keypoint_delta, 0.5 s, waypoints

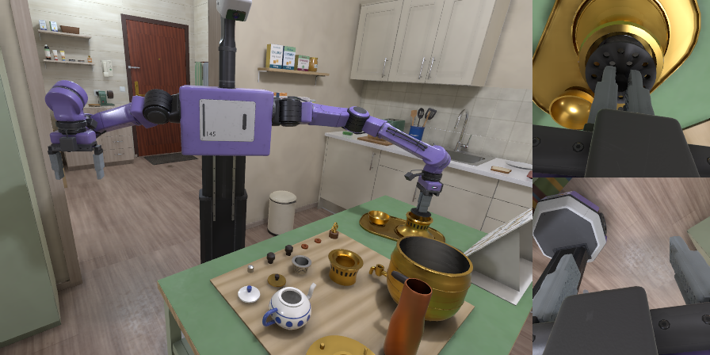R -516 293 756, 0 100 0, -98 0 -19, 94. L 654 451 1009, 0 100 0, -13 0 -99, 13. Base. Camera 578, 2 34 94, 100 -6 0

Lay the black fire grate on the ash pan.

R500500500 L499514501503500512499501486 B500500500
